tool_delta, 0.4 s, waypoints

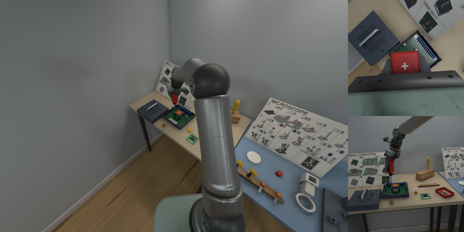R 4 516 705, -9 90 43, 98 0 21, 42. Head -5 46. Camera 740, 0 72 70, 100 0 0

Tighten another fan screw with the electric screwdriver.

R518515488501500499490
